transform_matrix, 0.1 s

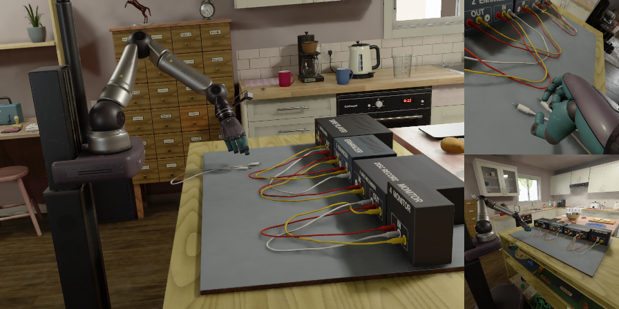R 507 12 56, 25 3 -97, 12 -99 0, 11, tips 18 29 106, 18 66 108, 7 44 74, -10 40 66, -22 39 60. Base. Camera 419 -1658 547, 2 96 -28, 100 -5 -8
matrix: 0.959 0.125 0.253 0.507 0.122 -0.992 0.028 0.012 0.254 0.004 -0.967 0.056; gripper: 0.011; thumb: 0.018 0.029 0.106; index: 0.018 0.066 0.108; middle: 0.007 0.044 0.074; ring: -0.010 0.040 0.066; little: -0.022 0.039 0.060
base: 0.000 0.000 0.000

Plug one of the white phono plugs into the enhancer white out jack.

matrix: 0.959 0.124 0.254 0.513 0.121 -0.992 0.028 0.012 0.255 0.004 -0.967 0.047; thumb: 0.018 0.028 0.106; little: -0.021 0.039 0.059
